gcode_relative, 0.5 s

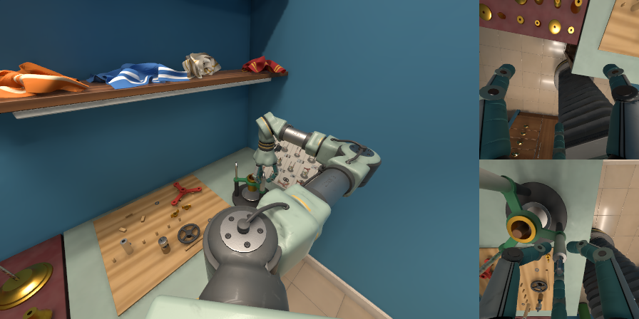R -9 -658 187, 0 0 -100, -33 94 0, 29, tips 0 -23 146, 20 11 146, -19 11 146. L 451 -29 325, 0 0 -100, 0 -100 0, 142, tips 0 82 147, 71 -41 147, -71 -41 147. Base. Head -84 32. Camera 32 -93 635, 9 -84 -53, -99 -10 0

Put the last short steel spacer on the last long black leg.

T1 G91 G1 X0.3 Y0.2 Z33.1 A0.0 B0.0 C0.0 S37.9
T1 M100 (thumb) 0.0 -4.2 0.0
T1 M100 (index) 3.6 2.7 0.0
T1 M100 (middle) -3.3 2.3 0.8
